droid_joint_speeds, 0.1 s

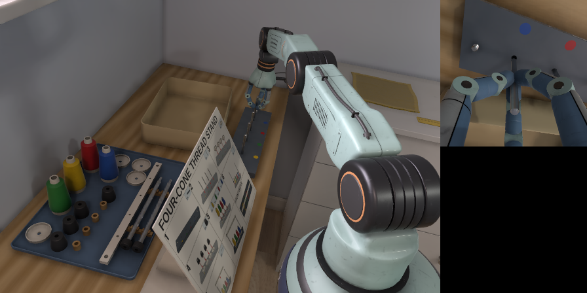R joints 68 79 24 7 74 -149, 260 -668 90, 3 0 -100, 20 98 1, 1, tips 0 -7 145, 7 4 146, -9 5 146. Torso joints 305. Base. Camera 185 462 751, 13 -78 -61, -96 -24 10

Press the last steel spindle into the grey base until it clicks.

[0.00, 0.09, -0.07, 0.00, -0.02, 0.00, 0.89, 0.000, 0.000, 0.000, 0.000, 0.000, 0.000, 0.000, 0.000, 0.000, 0.000, 0.000, 0.000, 0.00]
